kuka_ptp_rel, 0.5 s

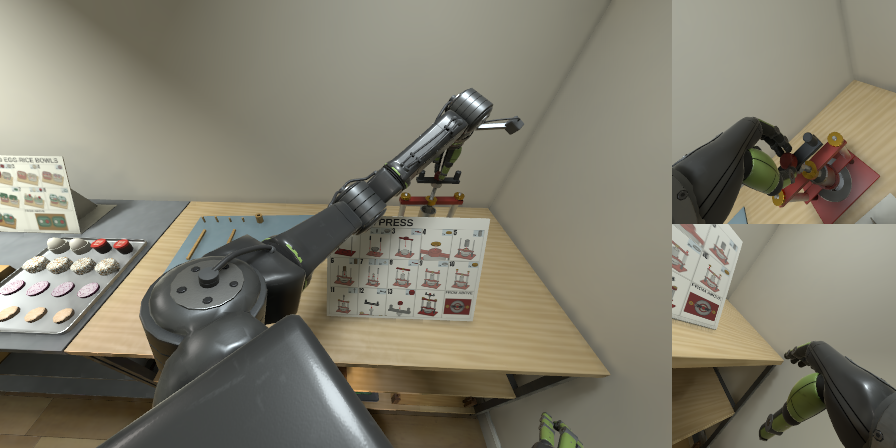R joints 26 47 -90 129 -47 -86 96, 368 -134 71, 58 0 -81, 81 -2 58, 96, tips 15 -12 123, 21 106 124, 4 106 125, -13 107 122, -28 104 102. L joints 73 20 -26 58 10 -96 40, 679 328 313, 1 -1 -100, -79 -62 0, 22, tips 16 -30 124, 24 -66 125, 6 -68 125, -10 -40 64, -21 -39 57. Torso joints 452. Base. Head 51 43. Camera 75 65 647, 46 57 -68, 78 -63 0

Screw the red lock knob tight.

R: PTP_REL {A1 -0.06, A2 0.04, A3 -0.05, A4 0.09, A5 -0.14, A6 -0.07, A7 0.01}
L: PTP_REL {A1 -2.36, A2 2.46, A3 2.91, A4 4.33, A5 5.80, A6 3.15, A7 -11.73}
L: GRIP(2.7)
L: SET_thumb({thumb_x 0.9, thumb_y -12.3, thumb_z -3.8})
L: SET_index({index_x -0.7, index_y 3.8, index_z -1.7})
L: SET_middle({middle_x -0.9, middle_y 4.0, middle_z -3.0})
L: SET_ring({ring_x 0.0, ring_y 0.0, ring_z -3.1})
L: SET_little({little_x 0.8, little_y 0.1, little_z -2.2})
